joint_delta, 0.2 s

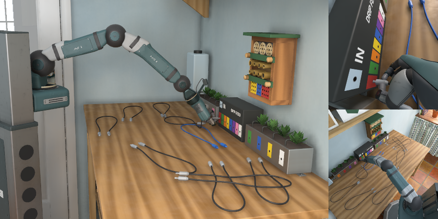R joints 43 63 68 12 115, 642 -510 37, 87 -7 -48, -43 -59 -69, 0, tips 17 36 106, 18 58 110, 7 45 62. Torso joints 649. Base. Camera -799 -1538 479, 71 67 -22, 69 -73 2

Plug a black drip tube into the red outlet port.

R498504489505500499t505527481i507473478m500500500 B500500500
